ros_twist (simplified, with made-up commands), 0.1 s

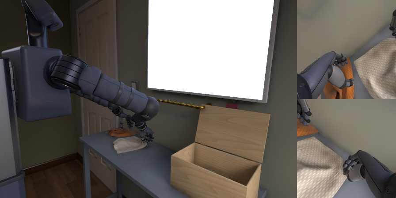R 617 -98 38, 3 14 -99, 100 -5 2, 0, tips 16 44 121, 21 59 124, 5 58 124, -13 56 122, -27 57 109. L 657 121 74, 3 -1 -100, -97 24 -3, 54, tips 15 -12 124, 21 -81 125, 4 -81 126, -12 -81 121, -28 -83 109. Camera -224 -815 506, 77 62 -15, 63 -77 1

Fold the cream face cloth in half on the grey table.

right_twist: {linear: {x: 0.000, y: 0.000, z: 0.000}, angular: {x: 0.00, y: 0.00, z: 0.00}}
right_gripper: {position: 0.000}
right_thumb: {thumb_x: 0.000, thumb_y: 0.000, thumb_z: 0.000}
right_index: {index_x: 0.000, index_y: 0.000, index_z: 0.000}
right_middle: {middle_x: 0.000, middle_y: 0.000, middle_z: 0.000}
right_ring: {ring_x: 0.000, ring_y: 0.000, ring_z: 0.000}
right_little: {little_x: 0.000, little_y: 0.000, little_z: 0.000}
left_twist: {linear: {x: 0.002, y: -0.050, z: -0.036}, angular: {x: -0.05, y: -0.05, z: 0.09}}
left_gripper: {position: 0.054}
left_thumb: {thumb_x: 0.000, thumb_y: 0.000, thumb_z: 0.000}
left_index: {index_x: 0.000, index_y: 0.000, index_z: 0.000}
left_middle: {middle_x: 0.000, middle_y: 0.000, middle_z: 0.000}
left_ring: {ring_x: 0.000, ring_y: 0.000, ring_z: 0.000}
left_little: {little_x: 0.000, little_y: 0.000, little_z: 0.000}
